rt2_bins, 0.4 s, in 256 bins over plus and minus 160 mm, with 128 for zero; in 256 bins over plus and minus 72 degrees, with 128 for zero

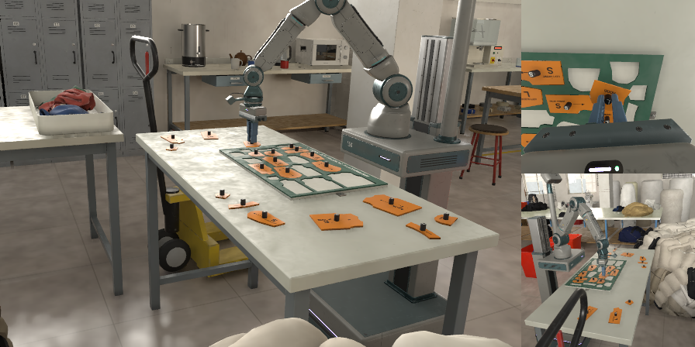R 501 -200 895, -1 -1 -100, 11 -99 1, 13. Base. Camera 1275 1430 1329, -43 -85 -30, -90 44 4

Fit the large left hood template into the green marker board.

0 143 164 112 128 128 151 255 128 128 128
